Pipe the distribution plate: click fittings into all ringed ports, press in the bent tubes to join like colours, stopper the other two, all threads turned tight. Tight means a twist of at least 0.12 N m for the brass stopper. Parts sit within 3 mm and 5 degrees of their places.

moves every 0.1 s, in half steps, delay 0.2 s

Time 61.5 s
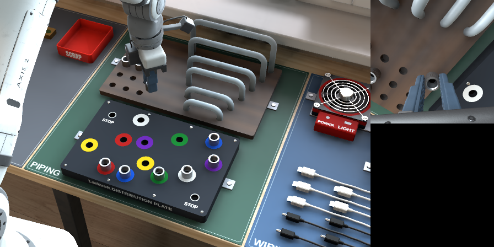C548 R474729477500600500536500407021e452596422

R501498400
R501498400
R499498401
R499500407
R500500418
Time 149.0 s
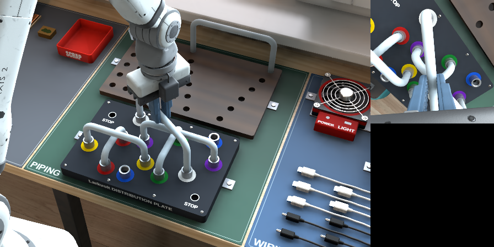C548 R482714444500600500582500557012e453579399

R500532500
R500534500
hold
R500524500
R500514500
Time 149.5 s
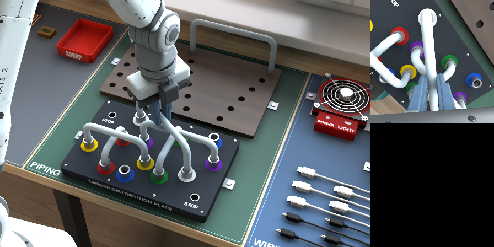C548 R482715444501600501582499557012e453579400

R500510500
R500508500499500501513
hold
hold
hold
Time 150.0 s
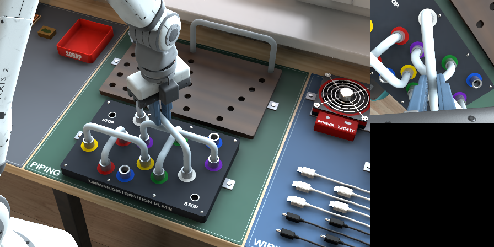C548 R482715444500600500582500557020e453580400

R499496499
R500486500
R500474503
R503464508500496500500
R511460518500492500500
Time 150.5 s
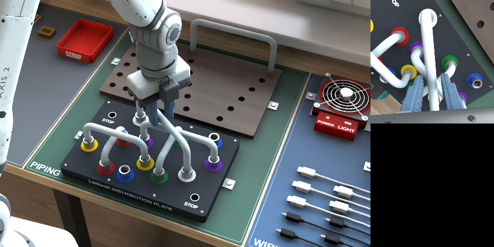C548 R482713445500600500582500557025e453579399

R524472542500486500500
R536484567500482500500
R546494583500480500500
R549498589500480500500
R549498589500480500500
